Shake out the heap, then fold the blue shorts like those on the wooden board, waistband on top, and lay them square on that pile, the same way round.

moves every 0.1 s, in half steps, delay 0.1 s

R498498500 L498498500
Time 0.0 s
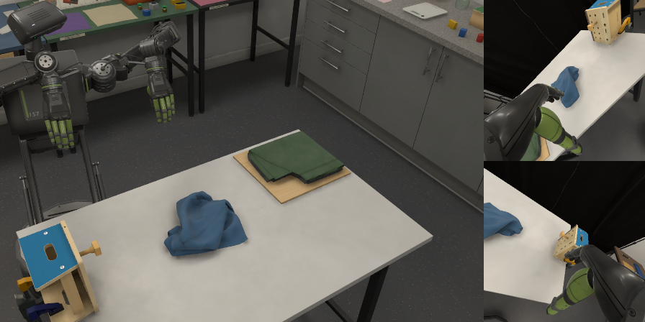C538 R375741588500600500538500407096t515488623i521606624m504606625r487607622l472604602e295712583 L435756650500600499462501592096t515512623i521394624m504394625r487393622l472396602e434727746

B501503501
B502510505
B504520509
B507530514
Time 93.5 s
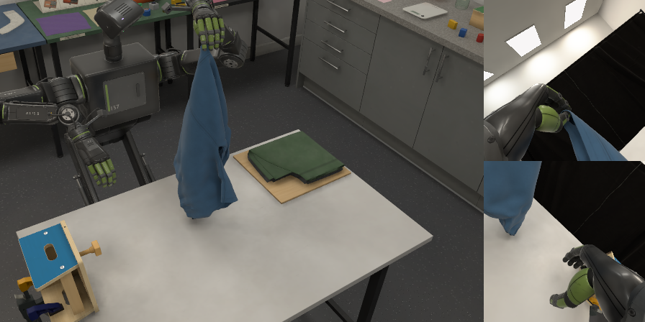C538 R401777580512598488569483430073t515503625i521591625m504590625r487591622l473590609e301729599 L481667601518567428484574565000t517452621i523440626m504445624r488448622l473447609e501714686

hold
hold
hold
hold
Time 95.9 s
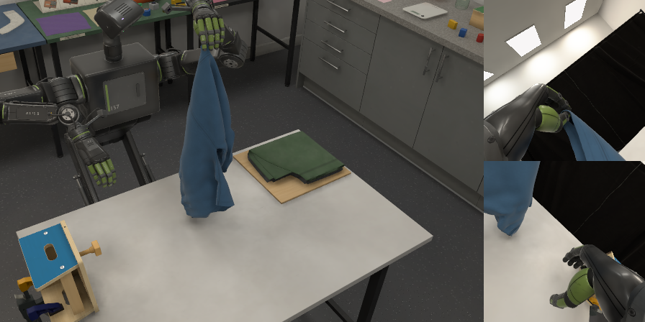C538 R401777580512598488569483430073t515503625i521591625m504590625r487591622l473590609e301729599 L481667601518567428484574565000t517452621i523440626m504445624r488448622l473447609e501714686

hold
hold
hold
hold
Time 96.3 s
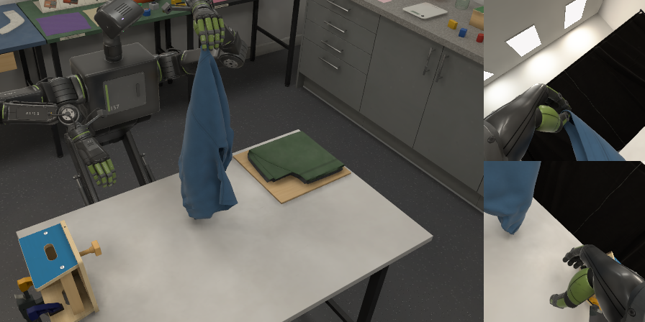C538 R401777580512598488569483430073t515503625i521591625m504590625r487591622l473590609e301729599 L481667601518567428484574565000t517452621i523440626m504445624r488448622l473447609e501714686

hold
hold
hold
hold
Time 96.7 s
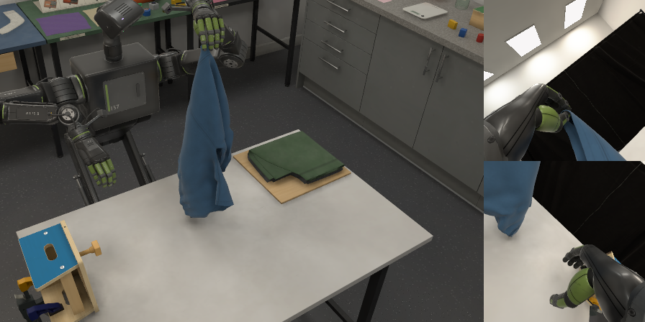C538 R401777580512598488569483430073t515503625i521591625m504590625r487591622l473590609e301729599 L481667601518567428484574565000t517452621i523440626m504445624r488448622l473447609e501714686

hold
hold
hold
hold
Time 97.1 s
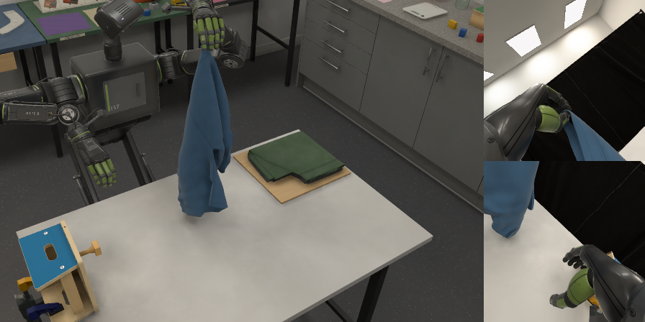C538 R401777580512598488569483430073t515503625i521591625m504590625r487591622l473590609e301729599 L481667601518567428484574565000t517452621i523440626m504445624r488448622l473447609e501714686

hold
hold
hold
hold
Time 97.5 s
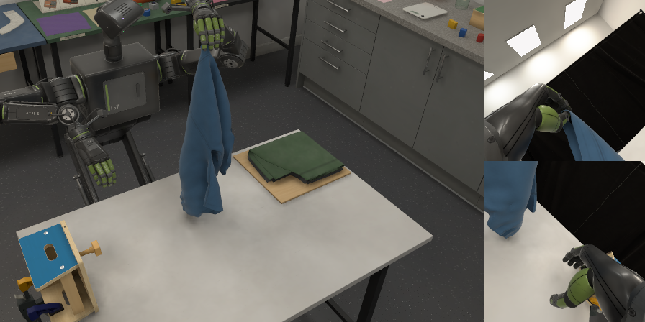C538 R401777580512598488569483430073t515503625i521591625m504590625r487591622l473590609e301729599 L481667601518567428484574565000t517452621i523440626m504445624r488448622l473447609e501714686

hold
hold
hold
hold
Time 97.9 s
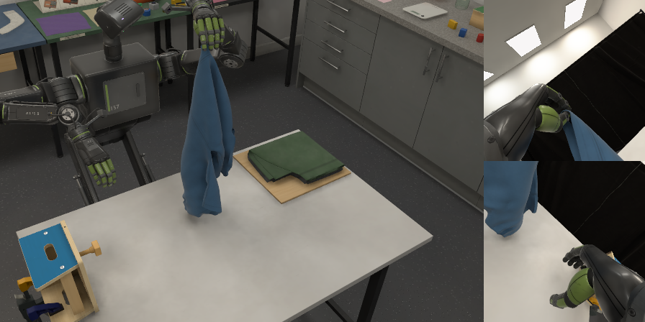C538 R401777580512598488569483430073t515503625i521591625m504590625r487591622l473590609e301729599 L481667601518567428484574565000t517452621i523440626m504445624r488448622l473447609e501714686

hold
hold
hold
hold
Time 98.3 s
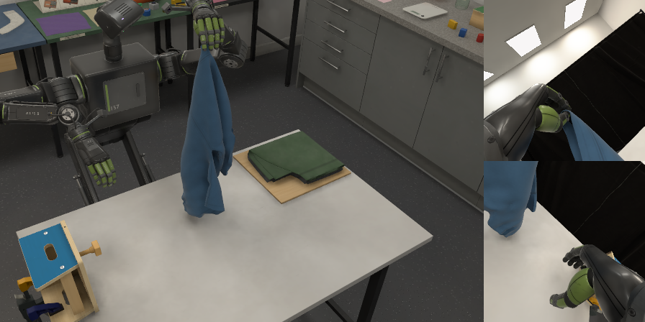C538 R401777580512598488569483430073t515503625i521591625m504590625r487591622l473590609e301729599 L481667601518567428484574565000t517452621i523440626m504445624r488448622l473447609e501714686

hold
hold
hold
hold
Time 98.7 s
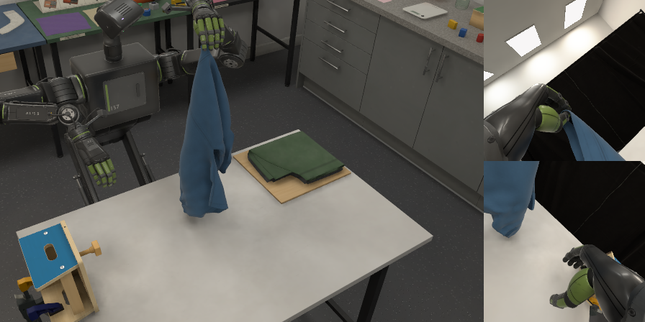C538 R401777580512598488569483430073t515503625i521591625m504590625r487591622l473590609e301729599 L481667601518567428484574565000t517452621i523440626m504445624r488448622l473447609e501714686

hold
hold
hold
hold
